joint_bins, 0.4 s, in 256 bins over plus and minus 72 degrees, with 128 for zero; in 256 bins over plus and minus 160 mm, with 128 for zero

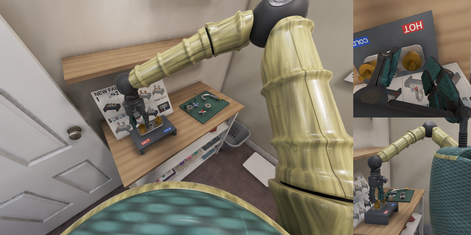R joints 122 4 68 109 -63 -64 84, 536 216 143, -1 -1 -100, -14 99 -1, 52. Torso joints 585. Base. Head 3 46. Camera 131 4 615, 70 4 -72, 5 -100 0

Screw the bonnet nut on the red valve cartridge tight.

128 128 128 128 128 128 128 119 128 128 128 128 128 128
